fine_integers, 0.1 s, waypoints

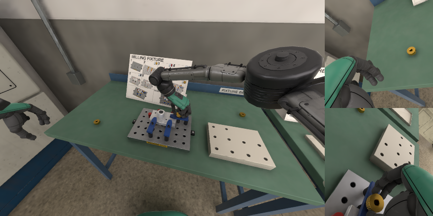R 523 -102 90, 0 0 -100, -30 -95 0, 27, tips 16 24 124, 24 67 125, 5 66 125, -10 43 56, -22 42 51. L 378 421 171, 0 0 -100, -98 -18 0, 50, tips 15 -15 125, 23 -79 126, 6 -79 125, -10 -40 66, -21 -39 60. Base. Head -2 35. Camera 130 -2 472, 75 -2 -66, -3 -100 0
52315,-10249,8977,31031,-4709,37,2741,1585,2398,12422,2404,6653,12531,549,6625,12513,-1013,4349,5555,-2216,4212,5087,37761,42066,17071,24093,-20158,99,4964,1522,-1453,12455,2332,-7923,12554,642,-7911,12536,-995,-4013,6582,-2144,-3891,5996,0,0,0,-282,6187

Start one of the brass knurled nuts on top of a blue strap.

52249,-10237,8914,31136,4035,-72,3602,1470,1867,12429,2395,7329,12532,550,7308,12519,-1013,4249,5755,-2216,4112,5187,37831,42102,17005,24107,-20120,23,4892,1525,-1441,12455,2331,-7940,12555,635,-7991,12584,-1007,-3925,6541,-2118,-3889,6000,-31,-25,8,-194,6187
